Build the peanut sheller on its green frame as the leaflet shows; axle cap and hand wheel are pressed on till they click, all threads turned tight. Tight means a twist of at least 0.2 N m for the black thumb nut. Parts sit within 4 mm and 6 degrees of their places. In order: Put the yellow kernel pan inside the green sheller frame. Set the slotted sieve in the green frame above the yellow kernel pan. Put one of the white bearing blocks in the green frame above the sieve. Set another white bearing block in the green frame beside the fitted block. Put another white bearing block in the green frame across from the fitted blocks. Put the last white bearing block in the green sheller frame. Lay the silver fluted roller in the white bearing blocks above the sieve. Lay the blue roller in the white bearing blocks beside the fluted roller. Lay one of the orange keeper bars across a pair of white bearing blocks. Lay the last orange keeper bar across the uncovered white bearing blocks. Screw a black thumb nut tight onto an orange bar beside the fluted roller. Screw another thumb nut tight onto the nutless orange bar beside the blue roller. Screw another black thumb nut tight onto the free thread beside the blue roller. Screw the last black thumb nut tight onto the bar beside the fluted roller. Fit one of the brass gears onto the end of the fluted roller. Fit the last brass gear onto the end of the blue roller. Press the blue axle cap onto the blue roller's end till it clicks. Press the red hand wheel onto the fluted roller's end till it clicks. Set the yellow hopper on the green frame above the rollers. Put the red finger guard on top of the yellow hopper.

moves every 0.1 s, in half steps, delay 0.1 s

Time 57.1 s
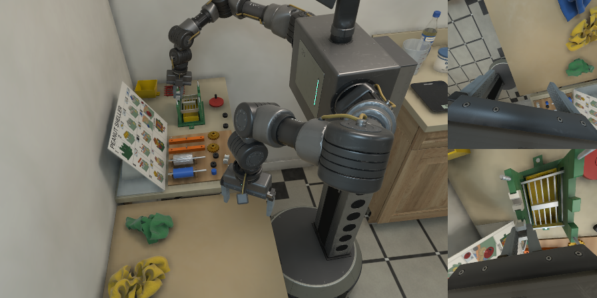C544 R432732579480598498598520508018e491637611 L503687388500600500409500541110e543597345

R500512500
R495508499
R492506498500500496500
R493508500501500486500
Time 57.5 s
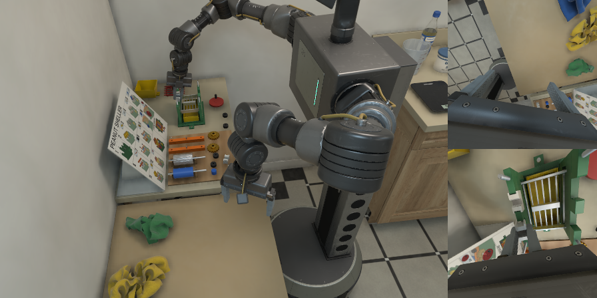C544 R431734579479598499597521508018e491638611 L503687388500600500409500541110e543597345

R496514500501500478500
R497520499502500476500e461502451
R499524498502500480500
R500522500502500485500
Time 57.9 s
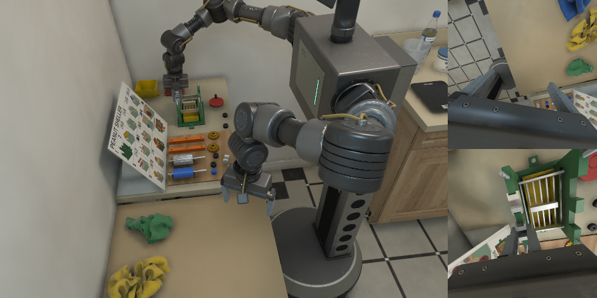C544 R431737579495600499599505509018e485639604 L503687388500600500409500541110e543597345

R500516500
R502506499501500497500
R502502499
hold
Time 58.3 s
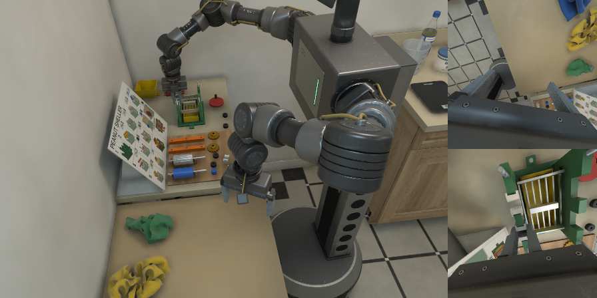C544 R431739579500600500600500509018e481640598 L503687388500600500409500541110e543597345

hold
R502502499500500500511
hold
hold
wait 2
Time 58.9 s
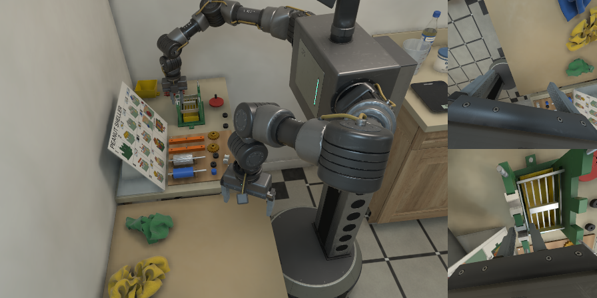C544 R431739579500600500600500509029e481640598 L503687388500600500409500541110e543597345

hold
R501472502
R501440502
R498404501
R505388492
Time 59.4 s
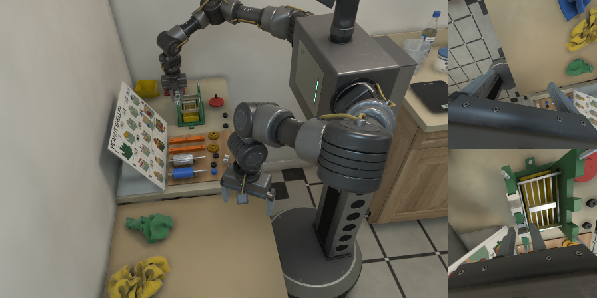C544 R431736579500600500600500509029e482637600 L503687388500600500409500541110e543597345

R531408458499508498500e512446509
R559440419499514498500e510458506
R575472395502516499500e500468493
R580486388502514499500e490476480
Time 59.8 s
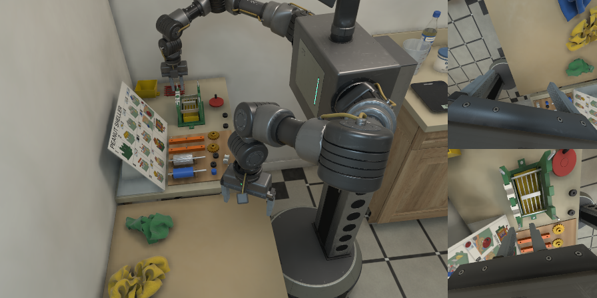C544 R437716571500600500600500504029e485627602 L503687388500600500409500541110e543596345

R581496387499510498500e483482468
R583500385499508498500
R583502385499510498500
R585500384499512498500
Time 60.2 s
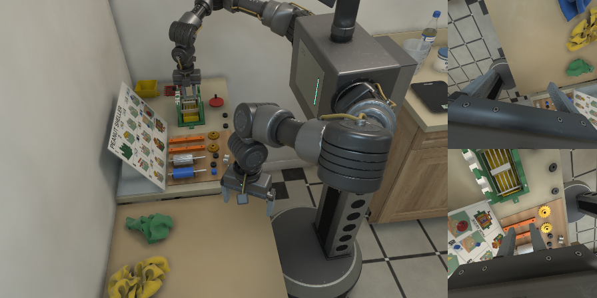C544 R452714549499600501600501496029e482623597 L503687388500600500409500541110e543597345

R583502385499514498500e464490419
R581502387499514498500e465474402
R582504384499514498500e466478388
R581510387499514498500e467498382
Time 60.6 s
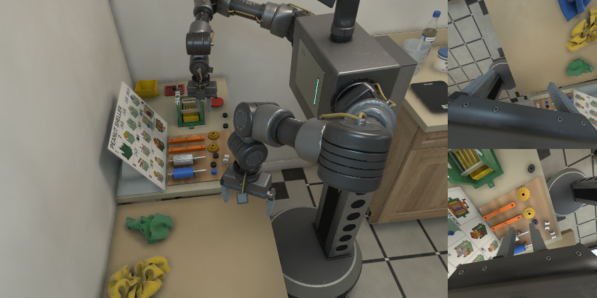C544 R469714526500600501599501487029e475621581 L503687388500600500409500541110e543596345

R576536397499512498500e470526383
R566566412497510499500e474554390
R543598444497506499500e482584418
R519614473
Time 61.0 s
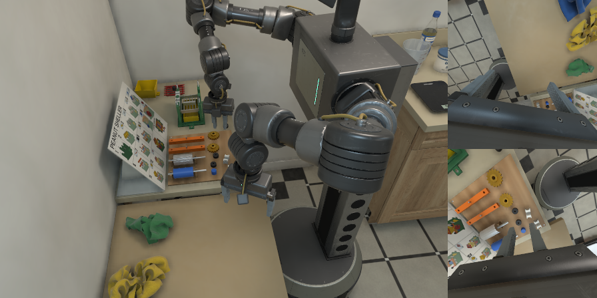C544 R484721505500600501598500479029e469624557 L503687387500600500409500541110e543596345

R506614494e494608485 Le500502500
R501598502500500500500
R500576504
R500554500
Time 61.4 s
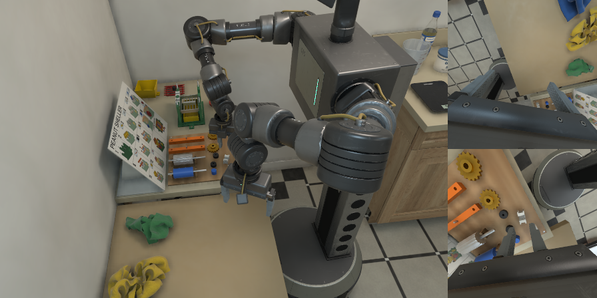C544 R487743502501600500597500477029e467644551 L503687388500600500409500541110e543596345

R500528500
R500510500
hold
hold
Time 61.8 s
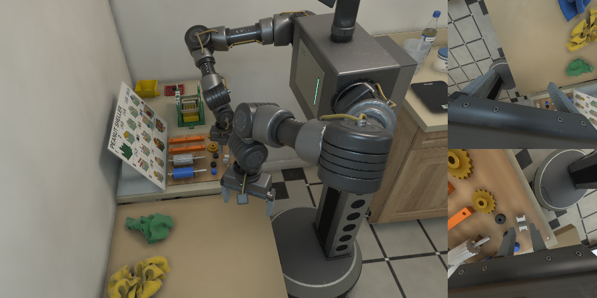C544 R487750502500600500597500477029e468650550 L503687388500600500409500541110e543597345

hold
R500514500500502500500
R500528500
R500540500
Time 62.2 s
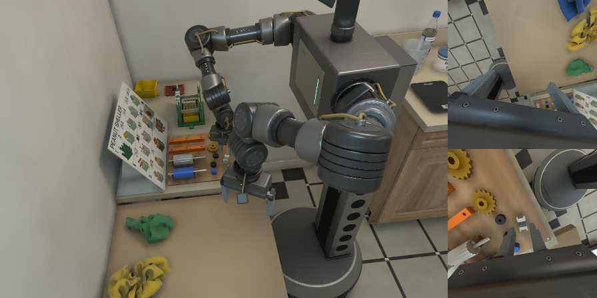C544 R487751502500600500597500477029e468651551 L503687388500600500409500541110e543597345

R498538501
R501534502
R501526502
R500516500
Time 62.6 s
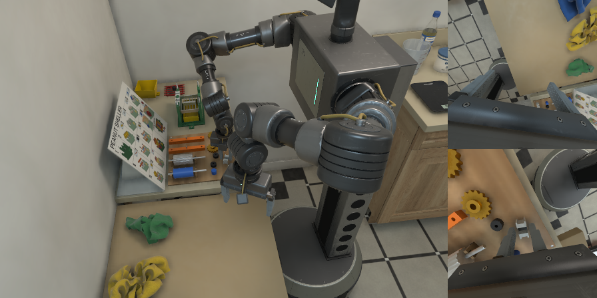C544 R486759502500600500597500477029e469657550 L503687388500600500409500541110e543597345

hold
hold
hold
R500498500500500500471
hold
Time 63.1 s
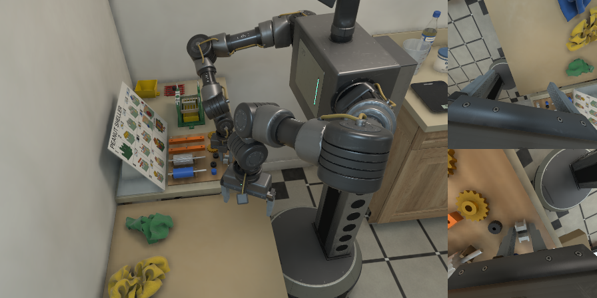C544 R486761502500600500597500477029e469659550 L503687388500600500409500541110e543597345

hold
hold
hold
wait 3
R501474502
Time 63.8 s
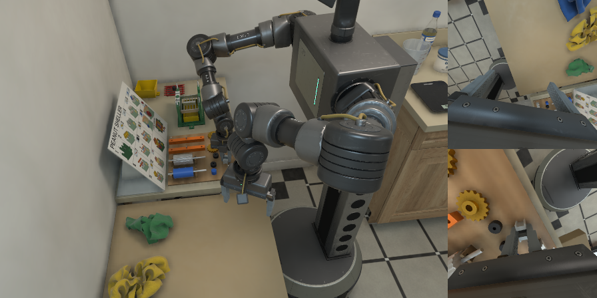C544 R486761502500600500597500477018e469659550 L503687388500600500409500541110e543597345

R500444500
R500410500e490426506
R501390502500500500500e491406505
R498376508e496394516 Le500500500
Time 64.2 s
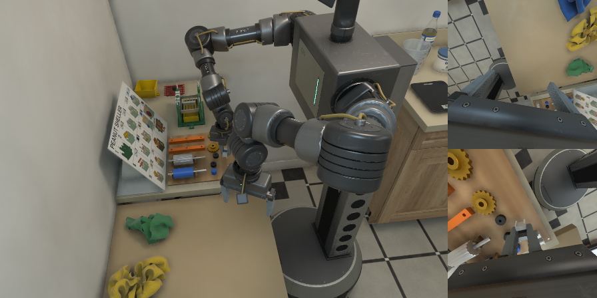C544 R486751502500600500597500477018e468651551 L503687388500600500409500541110e543596345

R493378523
R482392555499494503500
R470418590497488507500
R462446616495486508500
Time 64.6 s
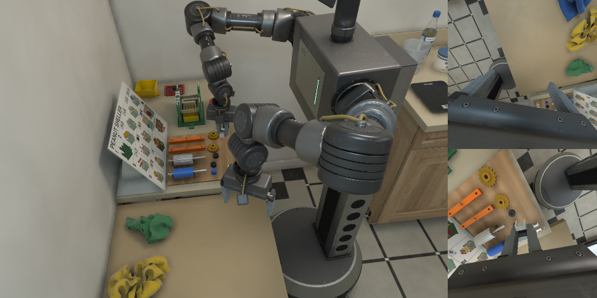C544 R484725509498600499598502479018e468631558 L503687387500600500409500541110e543597345

R461468626497486507500e546474645
R460482628498488508500e558488645
R460490624500490507500e566498638
R460496624501490509500e574508628
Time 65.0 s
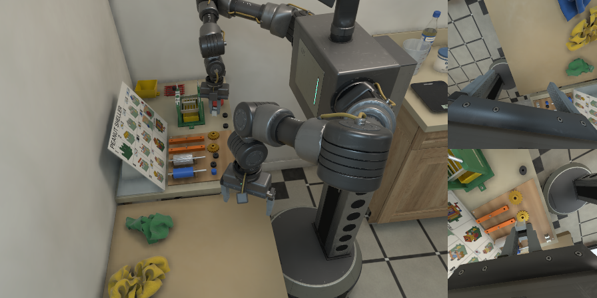C544 R476719534493600496599506488018e477625588 L503687388500600500409500541110e543597345

R459500627502488511500e580512615
R458500629502488511500
R457500628503488510500
R458500629503488510500
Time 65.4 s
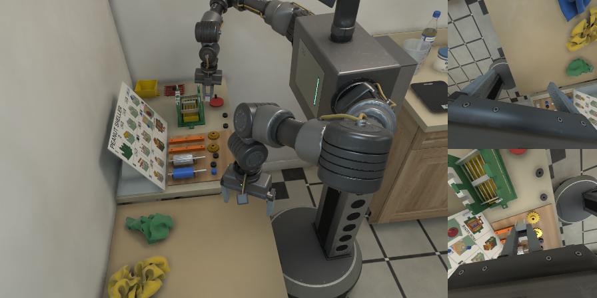C544 R468719559487599496599513496018e493627613 L503687388500600500409500541110e543597345

R459500627505488509500
R459504622505488509500
R461514611505490509500e555516537
R471536585504492507500
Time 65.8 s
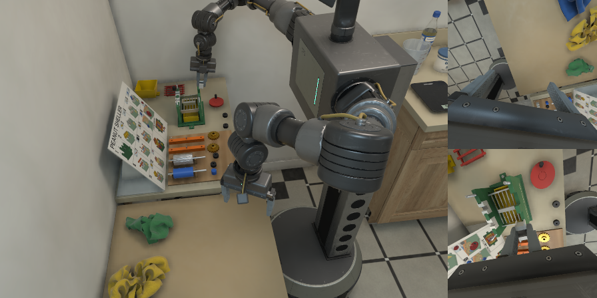C544 R460719585482598497598518504018e510632627 L503687388500600500409500541110e543596345

R481554553503494505500
R492556521
R497546507
R499526498
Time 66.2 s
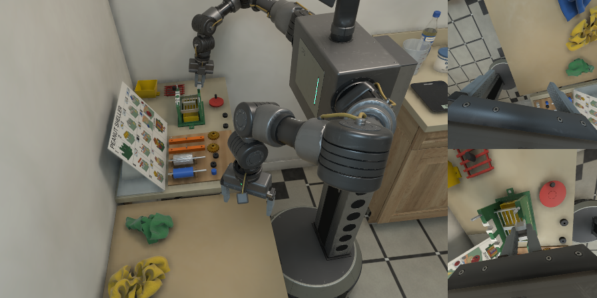C544 R456729595480598498598520508018e515636630 L503687388500600500409500541110e543596345

R501510497
hold
hold
hold
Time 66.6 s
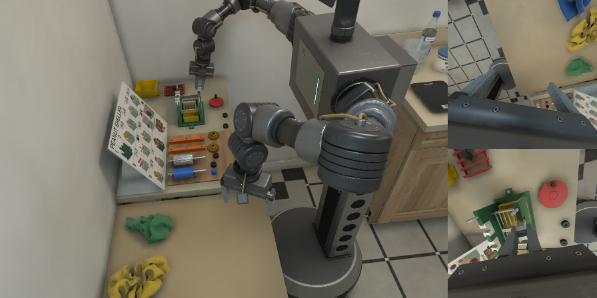C544 R456732595479598498598521508018e514638630 L503687388500600500409500541110e543596345

R500506500
R500512500
R497512499
R492506498502498499500
R492506498502498492500
